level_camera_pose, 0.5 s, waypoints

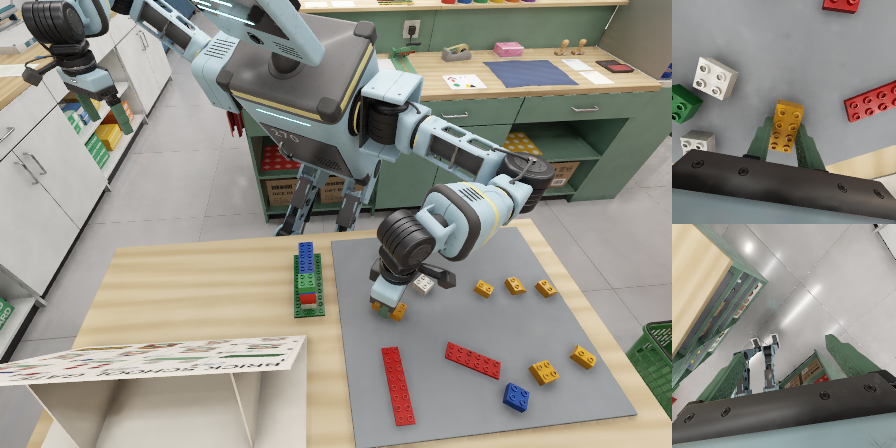R -534 405 702, 0 100 0, -87 0 49, 110. L 109 600 331, -1 100 0, -51 0 -86, 31. Base. Camera 625, 0 73 68, 100 0 0
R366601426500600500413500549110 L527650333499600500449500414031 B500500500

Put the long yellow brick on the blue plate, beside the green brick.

L526636334500600500440499420001
